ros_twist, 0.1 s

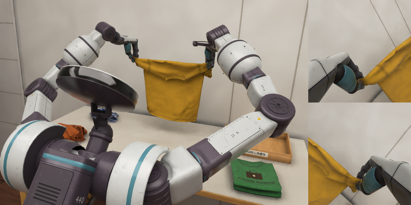R 950 -168 1253, 40 10 -91, 88 23 41, 0, tips 23 48 154, 31 69 155, 6 62 155. L 954 268 1254, 41 -11 -91, -88 23 -42, 0, tips 22 -43 154, 31 -63 155, 6 -62 155. Base. Camera -484 -473 1487, 88 37 -30, 40 -92 3

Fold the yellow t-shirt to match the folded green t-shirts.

right_twist: {linear: {x: 0.168, y: -0.006, z: -0.141}, angular: {x: 0.00, y: 0.00, z: 0.00}}
right_gripper: {position: 0.000}
right_thumb: {thumb_x: 0.000, thumb_y: 0.000, thumb_z: 0.000}
right_index: {index_x: 0.000, index_y: 0.000, index_z: 0.000}
right_middle: {middle_x: 0.000, middle_y: 0.000, middle_z: 0.000}
left_twist: {linear: {x: 0.165, y: 0.000, z: -0.144}, angular: {x: 0.00, y: 0.00, z: 0.00}}
left_gripper: {position: 0.000}
left_thumb: {thumb_x: 0.000, thumb_y: 0.000, thumb_z: 0.000}
left_index: {index_x: 0.000, index_y: 0.000, index_z: 0.000}
left_middle: {middle_x: 0.000, middle_y: 0.000, middle_z: 0.000}
cmd_vel: {linear: {x: -0.029, y: 0.000}, angular: {z: 0.00}}
